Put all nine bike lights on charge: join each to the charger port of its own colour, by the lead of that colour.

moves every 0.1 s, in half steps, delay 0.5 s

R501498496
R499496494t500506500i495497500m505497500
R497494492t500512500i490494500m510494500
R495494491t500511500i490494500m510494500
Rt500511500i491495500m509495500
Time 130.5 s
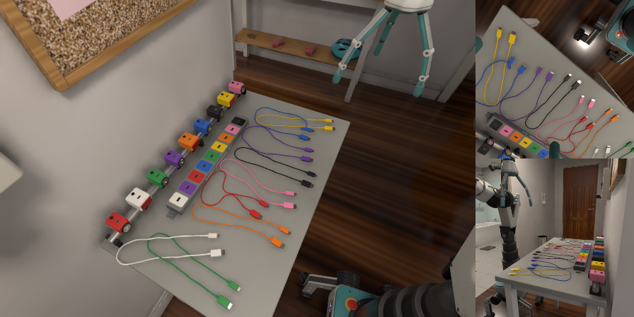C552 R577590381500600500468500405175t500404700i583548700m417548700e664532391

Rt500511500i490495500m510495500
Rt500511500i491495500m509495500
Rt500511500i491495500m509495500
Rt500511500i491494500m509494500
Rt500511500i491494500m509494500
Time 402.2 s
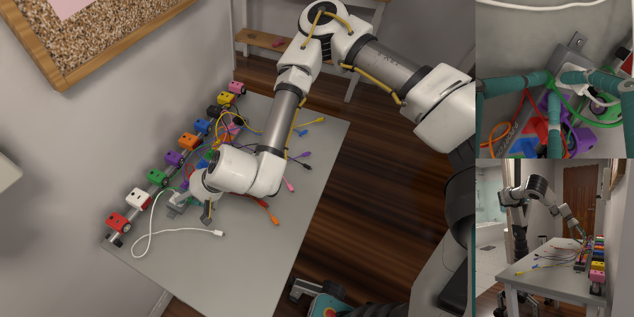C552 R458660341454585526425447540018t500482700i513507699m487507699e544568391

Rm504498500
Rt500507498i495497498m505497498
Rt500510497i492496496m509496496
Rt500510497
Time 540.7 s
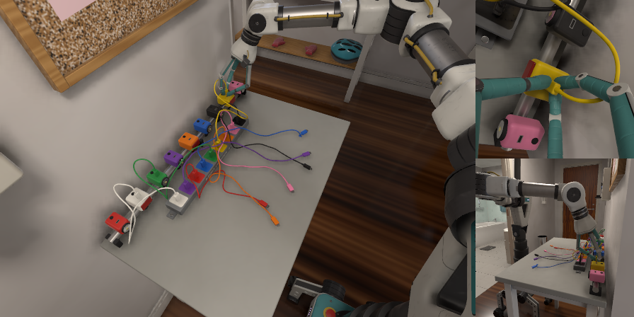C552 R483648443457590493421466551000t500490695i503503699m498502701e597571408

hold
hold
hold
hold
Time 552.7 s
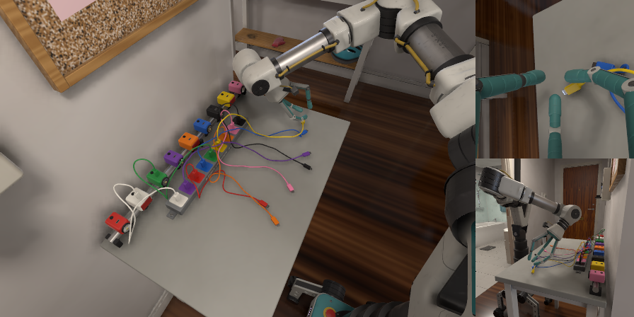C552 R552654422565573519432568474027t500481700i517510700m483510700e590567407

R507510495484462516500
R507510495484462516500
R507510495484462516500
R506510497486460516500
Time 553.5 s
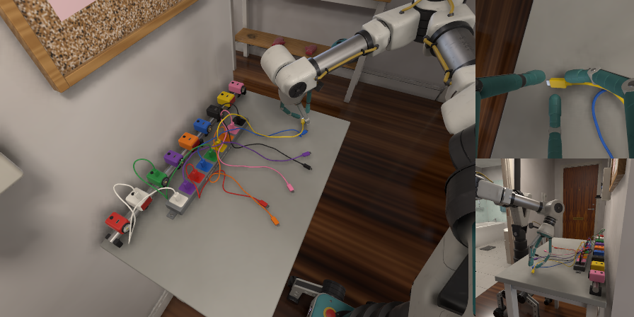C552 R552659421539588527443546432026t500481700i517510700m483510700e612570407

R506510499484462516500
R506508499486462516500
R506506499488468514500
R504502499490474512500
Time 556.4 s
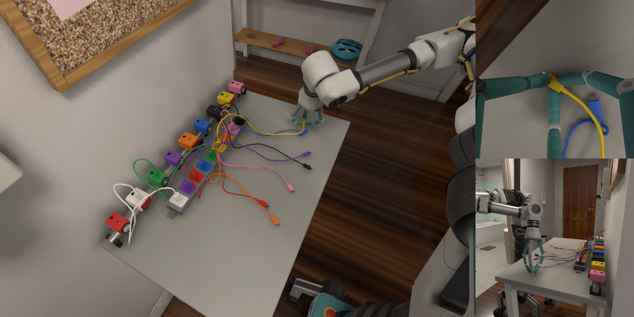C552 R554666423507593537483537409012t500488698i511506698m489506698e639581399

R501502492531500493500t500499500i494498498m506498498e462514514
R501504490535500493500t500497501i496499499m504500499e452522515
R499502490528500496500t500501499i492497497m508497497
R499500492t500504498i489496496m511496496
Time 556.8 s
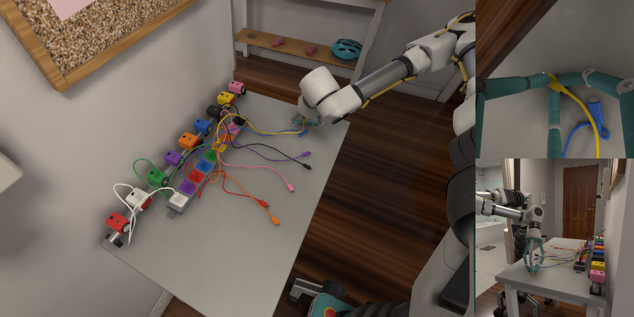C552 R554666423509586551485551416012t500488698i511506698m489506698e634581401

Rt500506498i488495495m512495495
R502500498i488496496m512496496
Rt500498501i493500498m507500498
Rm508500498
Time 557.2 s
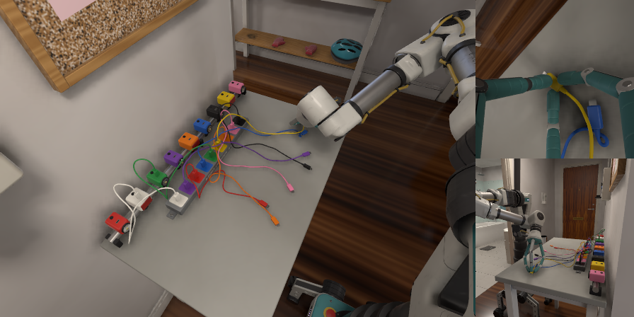C552 R554666423512575565487566426010t500489697i511504698m489504698e627583403

hold
Rt500497501i495501499m505501499
Rt500496502i496502500m503501500
Rt500498501i496501499m504501499
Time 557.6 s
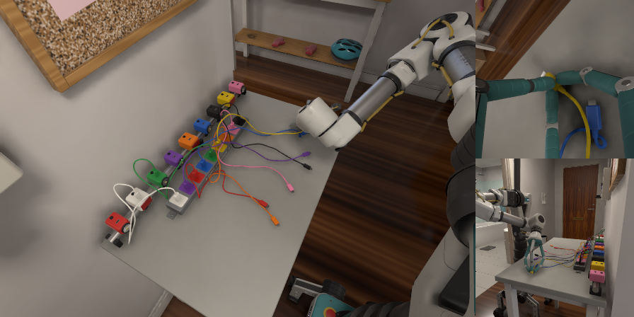C552 R554666423512571570487571430006t500494695i510502697m489502697e625584404

Rt500501500i494499498m506499498
Rt500503498i492498497m508498497
Rt500504499i491497497m510497497
Rt500504498i489496496m511496496
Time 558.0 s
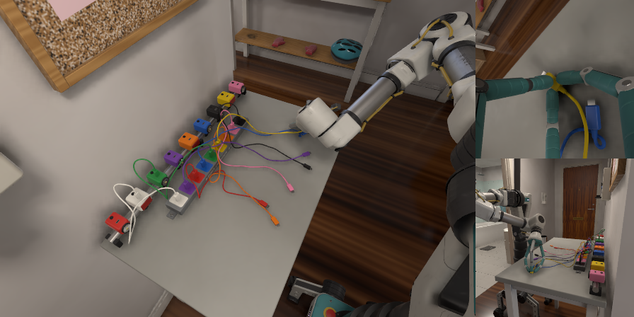C552 R554666423512571570487571430009t500491697i511503698m489503698e625584404

Rt500504499i488496496m512496496
Rt500501500i490498497m510498497
Rt500495502i495501499m505501499
Rt500496501i494500498m507500498
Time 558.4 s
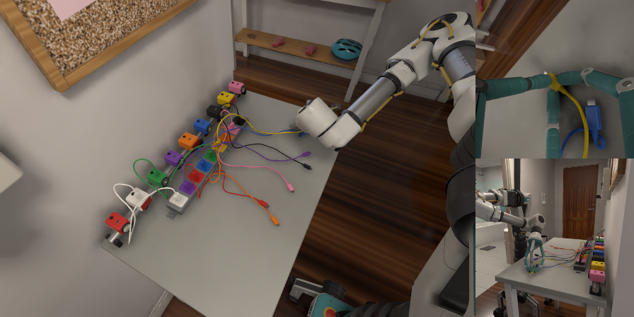C552 R554666423512571569487571430009t500490697i511504698m489504698e625584404

Rt500497501i495501499m505501499
R500494498t500501500i493500498m507499498
R500490498496500501500t500502499i491498497m508498497
R500488498490502501500t500503499i490497497m510497497
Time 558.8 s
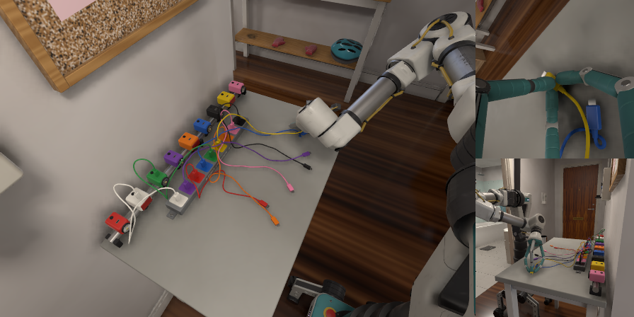C552 R554666423512571569487571430006t500494696i511502697m489502698e625584404

R500488500480506503500t500503499i488497496m512496496
R500488502471508506500t500503499i488497496
R499486506463510509500t500498501i493500498m507500498
R499482508459510510500
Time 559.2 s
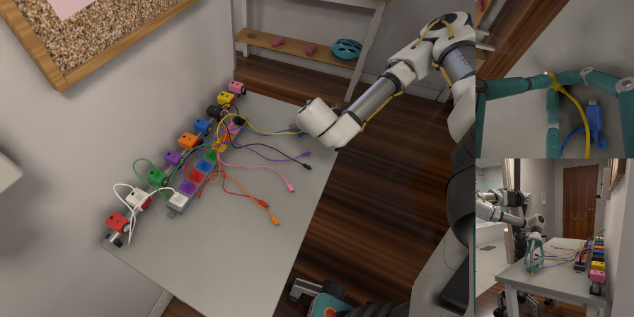C552 R554666423512571569487571430009t500490697i511503698m489503698e625584404

R487474510463508509500
R469466513475504508500t500498501i495501499m505501499
R452462515486502504500t500497501i497502499m504501499
R440466519494502503500
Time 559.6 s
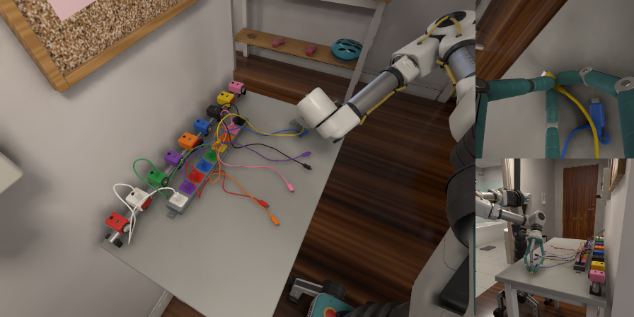C552 R554665423513579560483561423006t500494696i511502698m489502698e630582402

R436472521490502503500t500499500i495500499
R437476523482504505500t500501499i493498498m506498498
R441478523471506508500t500503498i492498497m508497497
R447482522465510511500t500504499i490497497m509497497
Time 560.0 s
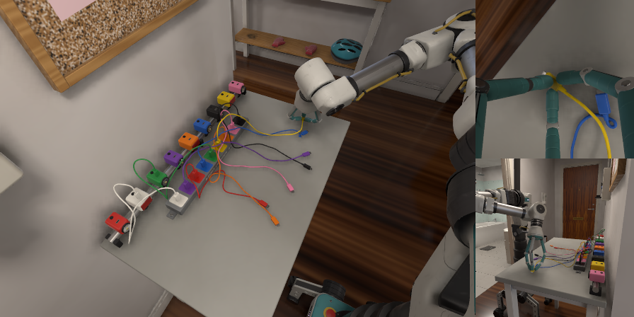C552 R552663424511589543477545413009t500491697i511503698m489503698e633580401

R451484521460510514500t500504499i489497496m511496496e473478508
R453486521460510516500t500503499i488496496m512496495e471482506
R452486519460510516500t500498500i493499498m508499497
R452488517460510516500t500496502i494501499m506500499
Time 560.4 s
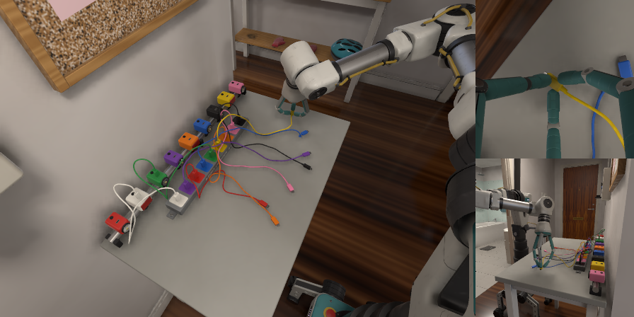C552 R541658427510592537475538411010t500489698i511504698m489504698e625579404

R452490517460510518500t500498501i493500498m507499498
R452492517460510518500t500497501i496502499m504501499
R454492517460510518500t500499500i495501498m505500498
R452492515460510518500t500501500i493499498m507499498
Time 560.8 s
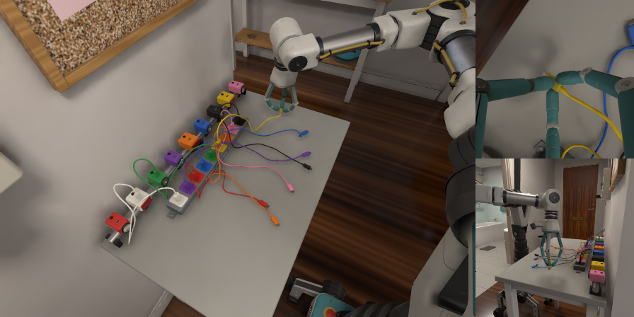C552 R532656430505599515469516406006t500493696i510502697m489503698e619575406

R452494515460510520500t500503499i491498497m509497497
R453496513460512520500t500504499i490497497m510496497
R453498511462510520500t500504498i489496496m512495496e432510504
R455500509466510519500i488496496e432512502
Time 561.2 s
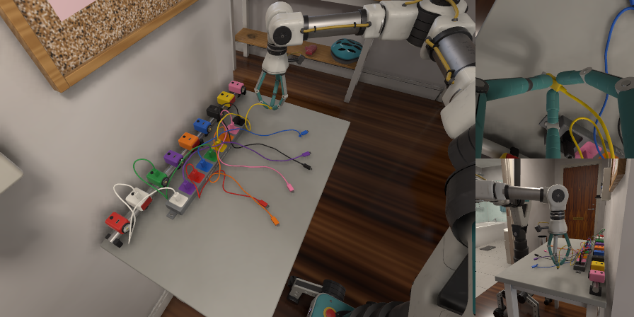C552 R523655431496599490463490408009t500490697i511503698m489504698e612574407

R456500506474508516500t500498501i493500498m507499498
R462500502481506511500
R471500498
Rt500497501i495502499m505501499
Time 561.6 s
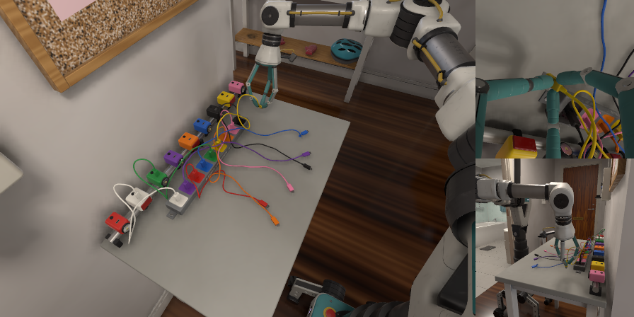C552 R514654433485593467460464416007t500492697i511503697m489504698e603575408

R493496497500500502500t500496501i496502500m503502499
hold
Rt500500499i495500498m506499498
R501498496500500500500t500503499i493499498m507497498
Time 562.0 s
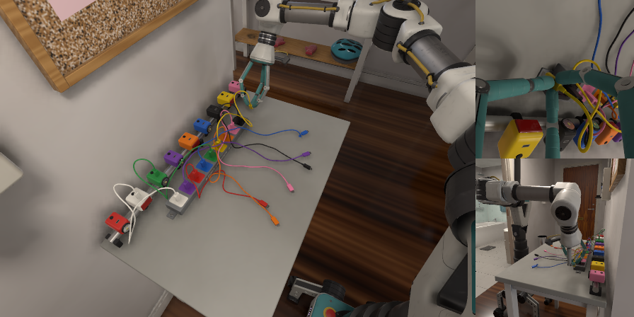C552 R505654433474584453460446426007t500492697i511502697m489503698e593576408

Rt500504499i491498497m509496497
Rt500504499i490497496m510496496
Rt500503499i489496496m512496496
Rt500503499i488497496m512496496
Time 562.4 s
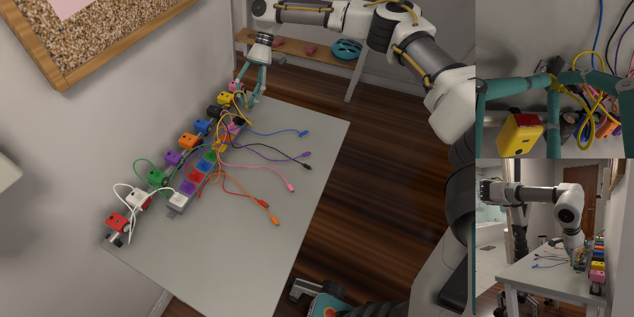C552 R503654433473583451460444427011t500488698i511504698m488505698e591577408

Rt500498501i493500498m507499498
Rm507499498
hold
R501500494496500503500t500497501i495502499m505500499
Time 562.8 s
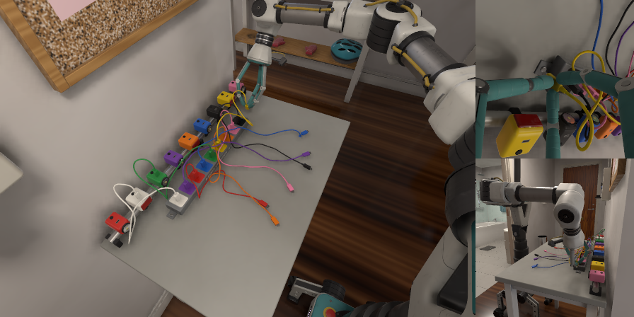C552 R503654433473583451460444427007t500492696i510503697m489503698e591577408

R501504492489500506500t500497501i497503500m504501499
R498510488481500511500
R498516486476500514500t500500499i494500499m505500499
R496520484472500516500t500502499i493498498m507498498
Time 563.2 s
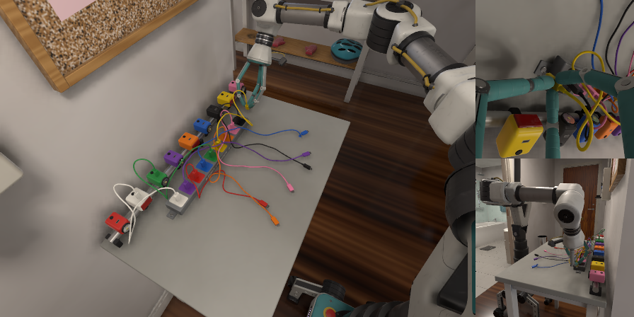C552 R503654433473583451460444427008t500492697i511502697m489503698e591577408

R498522484472500516500t500503499i491497497m509497497
R496520486478500513500t500504499i490497496m510496496
R496514484485500508500t500504499i488497496m511495496
R496508484t500503499i488497496m512496496
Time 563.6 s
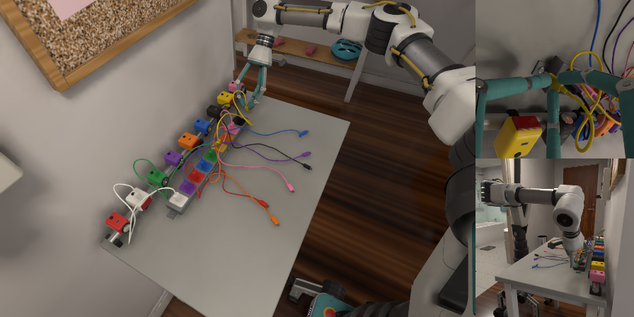C552 R503655432471579447462439430011t500489698i511504698m489504698e589579407

R498504484t500499500i491499497m510498497
R498500486t500497501i493500498m508499498
Rm507500498
Rt500501500i491500498m508499498
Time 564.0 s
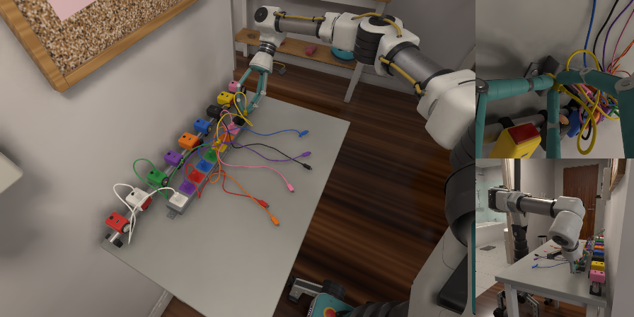C552 R501659430465567435468426441008t500492696i511502698m489504698e583585406

Rt500503499i490499497m510498497
Rt500504498i489497496m511497496
hold
Rt500503499i492498497m508498497
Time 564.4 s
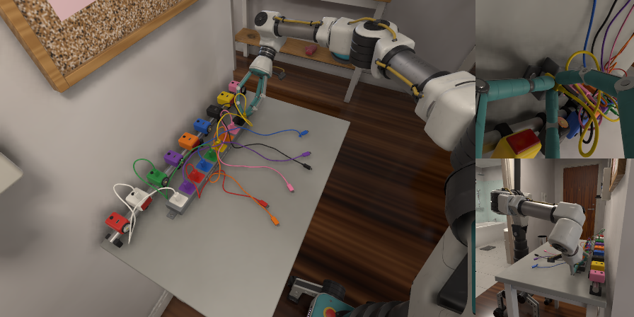C552 R501660428464564433469424443007t500492696i511502697m489502698e582587406

R499496492t500500501i498500500m502500500
Rt500499501i500501500m500501500
hold
hold
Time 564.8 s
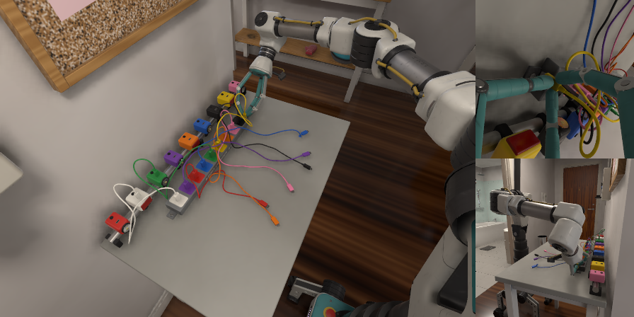C552 R501660428464565433469424443007t500492696i511502697m489502698e582587406

R499496490m501500500
R498494488502500500500
R496492486504500499500
R496492484506500497500i498501500
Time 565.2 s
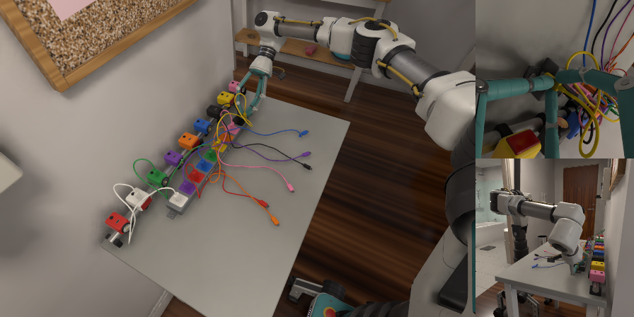C552 R501660428464565433469424443008t500492696i512501698m488502698e582587406

R493492483506500497500m502500500
R493492483506500497500t500502500i497501500e502490500
R493492483506500497500t500503499m502501500
R494492485506500497500t500504499
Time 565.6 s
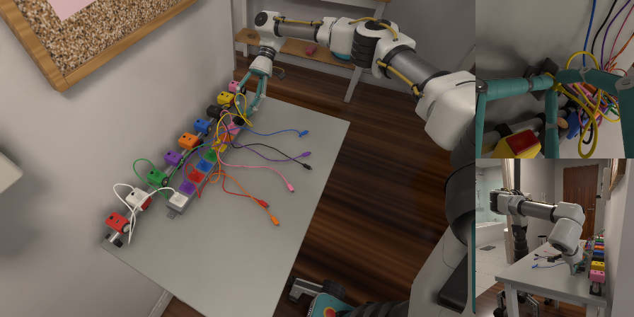C552 R501660428464565433469424443009t500491696i512501698m488502698e583586406

Rt500505499
Rt500506499i497501499m503501499
hold
Rt500507498i496501499
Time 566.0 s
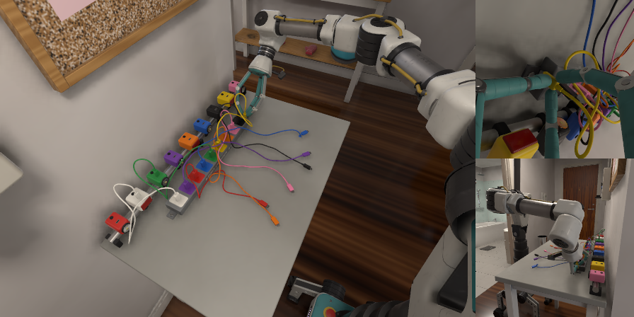C552 R500660428464568435467426441011t500489697i512502698m488502698e586585407

hold
Rt500508498
Rt500506498i497501499m502501499
Ri498502499m501501499
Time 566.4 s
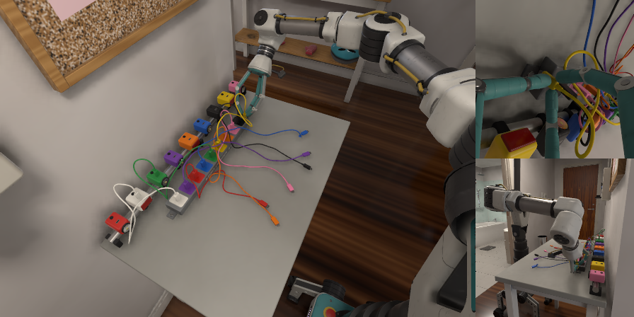C552 R500659428465570438466429439011t500488697i512502698m488502698e587583407

hold
Rt500506499
Rm501500500
R494494485
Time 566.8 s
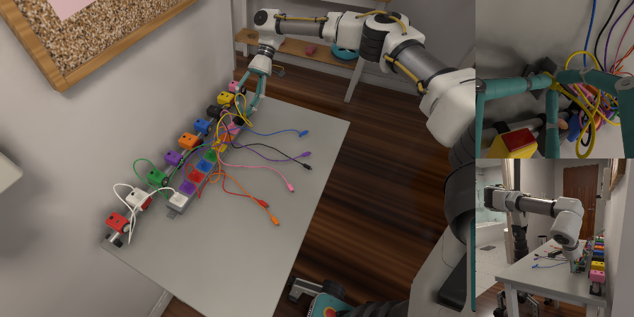C552 R500659428465570438466429439010t500489697i511502698m488503698e587583407

hold
R494496485t500507498
R494500485
R494502485i499500500m501500500
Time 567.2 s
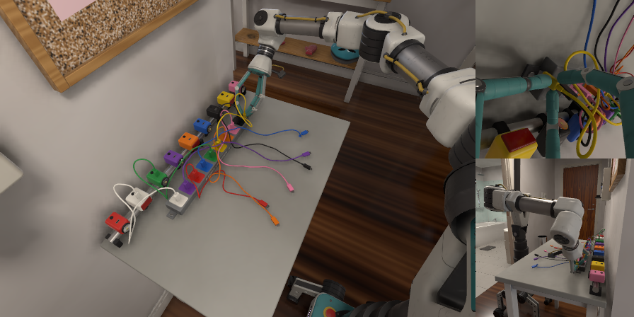C552 R500659428465570438466429439011t500489697i512503698m488504697e587583407

R494506487t500507498m500500501
R496506486t500507498i499499499
R496506486i499499500
Rm500499499
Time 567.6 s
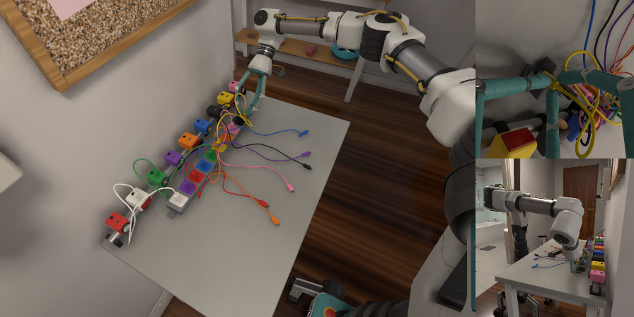C552 R500659427465570438466429439011t500489697i512504697m488504698e588583407

R494502487t500505500i499499500
hold
hold
Ri499499499
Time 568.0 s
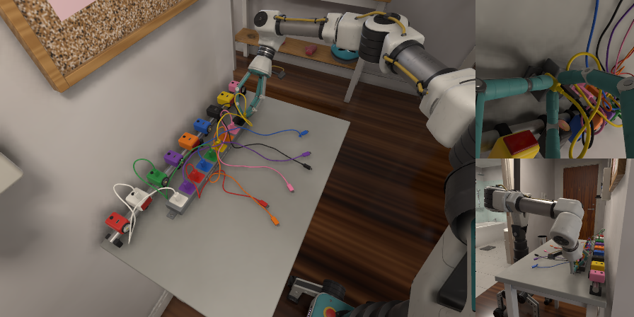C552 R501660428465570438466429439010t500491695i512504697m487504699e587583407

hold
hold
Rt500505498
hold
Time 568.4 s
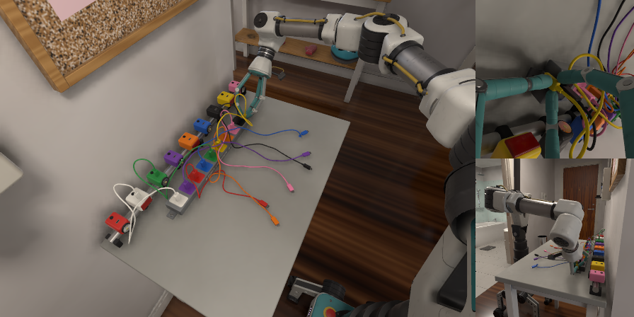C552 R500661428465570438466429439011t500490697i512503698m487503698e587584407

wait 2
Ri499500500
hold
Ri499500501
hold
Ri500500501
Rt500503499i502502501m499501501
R494496485m499501500
Rt500502499i503503501m499501500
hold
R494496485
Ri500500499
hold
R496496486
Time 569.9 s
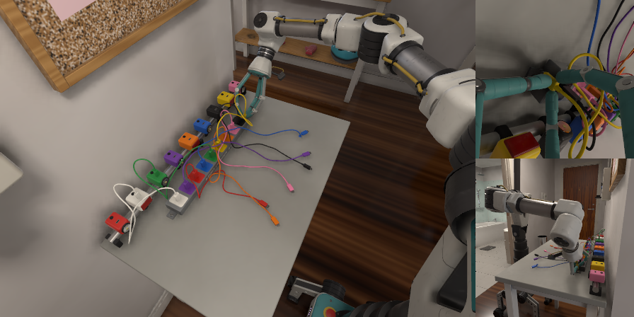C552 R500661427465570437466428439012t500489696i512502697m486504698e587584407

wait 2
Rt500505500
R496498488
R499498490
Rt500505499
R499498490
R499498492
hold
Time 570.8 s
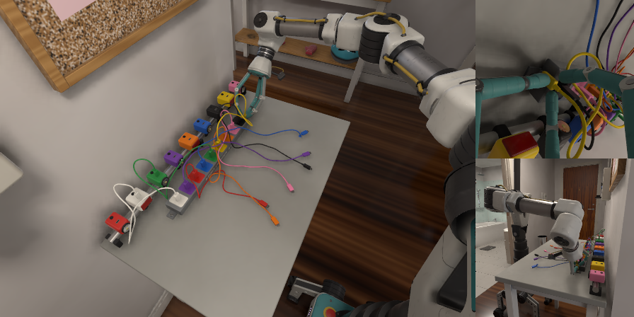C552 R500661427465570438466429439015t500487697i514504697m486504698e587584407

hold
Rt500504499
hold
Rt500503499
hold
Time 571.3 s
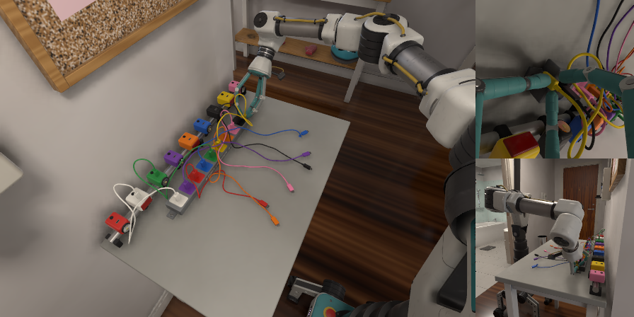C552 R500661427465570437466428439015t500488697i514504697m486504698e587584407

Rt500497500i504503501m496504501
Rt500493501i505505501m495505501
Rt500490502i504505501m496505501
R499498492t500490503i502504501m498504501
Rt500493502
Rt500498501i501501501m499501500
R501496496t500501500
R501494496t500502500
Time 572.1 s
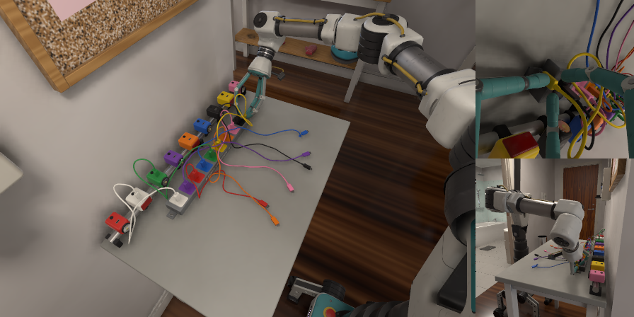C552 R500661427465570437466428439022t500485697i517507698m483507699e587584407

Rt500502500
hold
hold
hold
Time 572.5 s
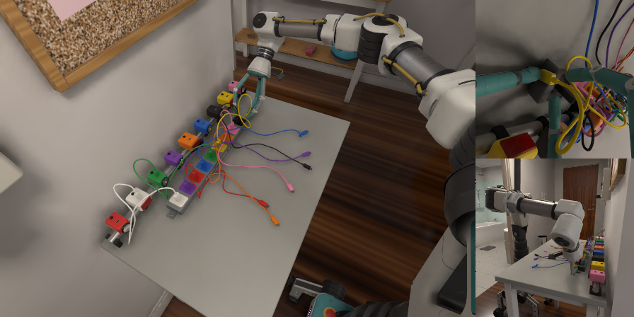C552 R500661427465570437466428439033t500475700i519511699m481511699e586584407

hold
R504496497500500502500
R504496497503500504500
R508492497505500507500
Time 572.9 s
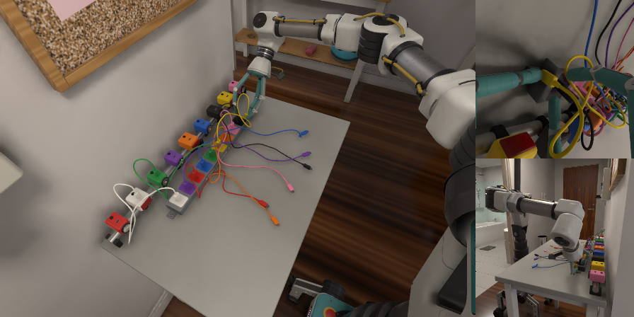C552 R500661427465570437466428439033t500477700i520511700m480511699e587584407

R509490495508500511500
R509488491508500513500
R504490489506500513500
R503494490505500509500
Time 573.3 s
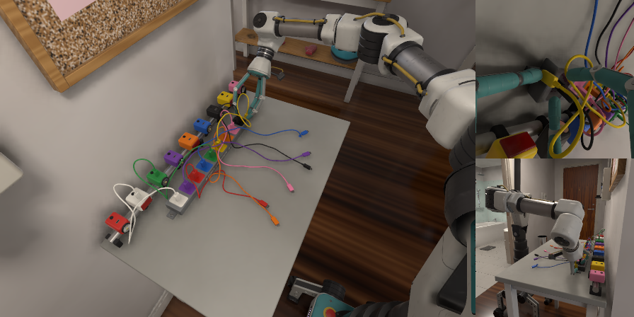C552 R500661427465569437467428439033t500477700i520511700m480511699e587584407

R501496492503500508500
hold
R501496494
hold
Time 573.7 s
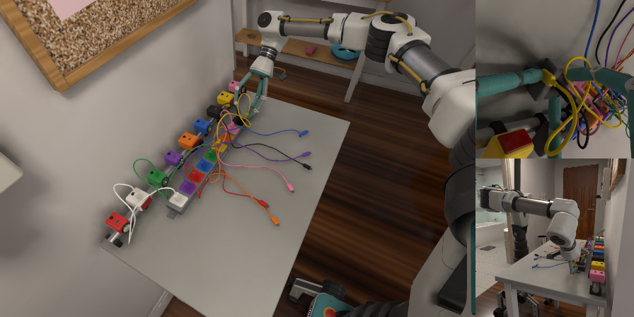C552 R501660427461570439471428437033t500477700i520511700m480511699e593583408

hold
hold
R504496497503500504500
R506496499505500507500
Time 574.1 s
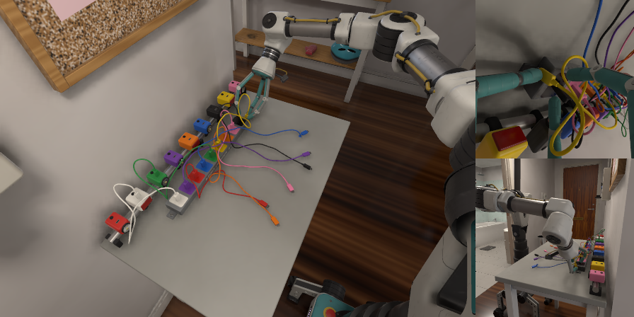C552 R501659426458569441474428435033t500477700i520511700m480511699e597583408

R510494499508500511500
R509492495508500513500
R507494491510500511500
R502494488509500509500
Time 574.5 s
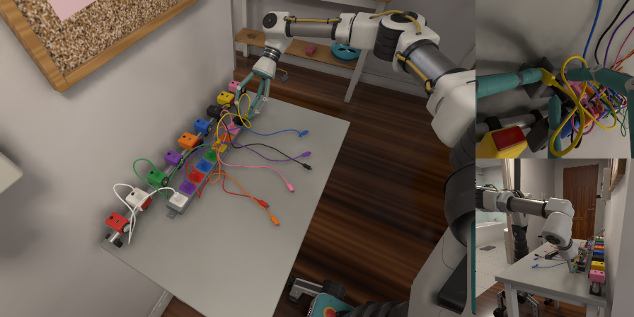C552 R501659426458569441474428435033t500476700i520511700m480511699e597583408

R500496486513502504500
R498494484514504502500i498499500m502499500
R498494484518504495500t500507498i492496498m508496498e520488499
R496496486517504493500t500509497i491495497m509495497e516484498
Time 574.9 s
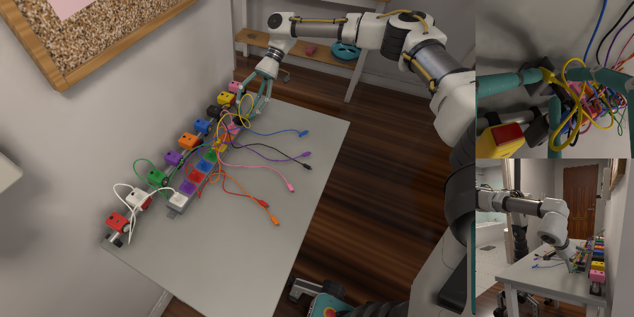C552 R502659426453568444479430432033t500477700i520511700m480511699e602583408

R494498489517504491500t500509498i493496498
R497498490517506491500
R497498490517506491500t500507499i498499500m501499500
R497498492515504492500t500507499i498499500m502499501
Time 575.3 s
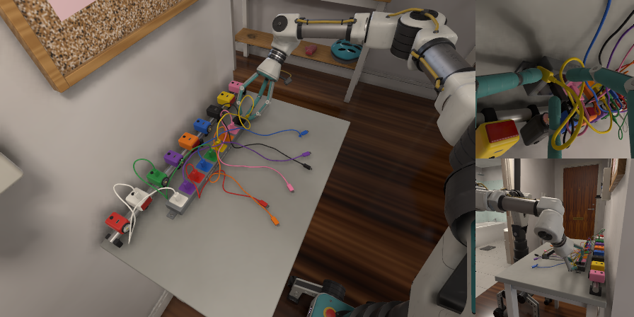C552 R501659425451571450480434427031t500476700i518510699m482510699e608582407

R497498492511502492500t500507499
R497498494507502495500t500507499i498499500m502499500
R497498494t500508498m502499499
Ri498499499m502499499
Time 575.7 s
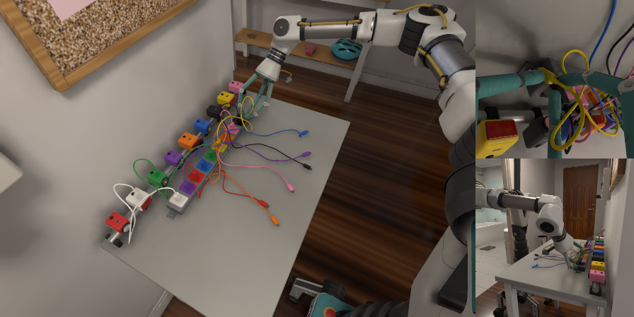C552 R501660425453578459474443422016t500480699i510506697m489506696e611580407

Ri498498499
Rt500507499
Rm501499500
hold
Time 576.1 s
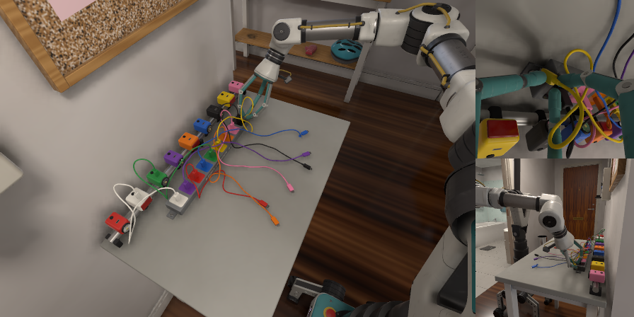C552 R501660425456583465471450419011t500483699i508505697m491505697e613579407

Rt500507498i498498499m501499500
R497496492497500496500m501500500
R495496493495500491500m501500500
R491496495489500481500t500507498
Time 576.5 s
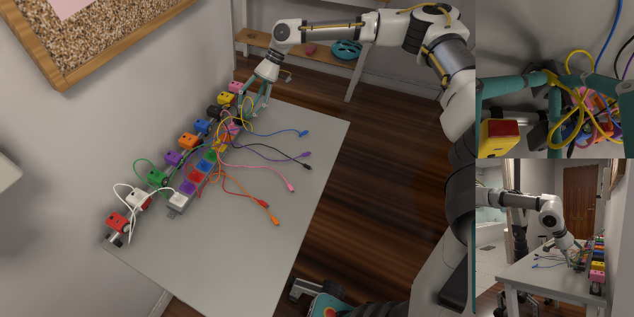C552 R501660425456583466470450418009t500484699i507505697m493504696e613579407

R488496498484500474500
R486496498481498468500i498498500
R486496498481498466500
R489496496484500472500t500506499i499498500m499500501
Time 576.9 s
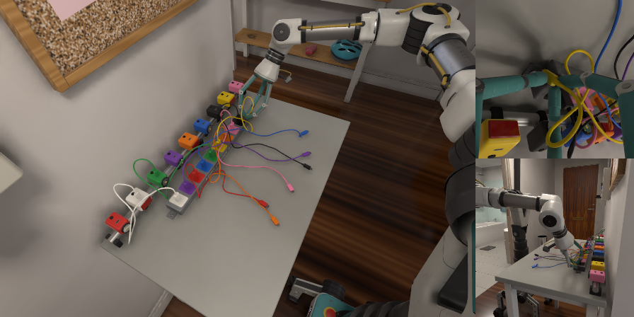C552 R501660425457583465470450419008t500484699i507505697m494503696e613579407

R491496493489500481500t500502500i503501501m495503502
R495494491t500498501i508503502m491505503
R496494486502498500500t500497500i509504502m491505502
R500494486511500506500
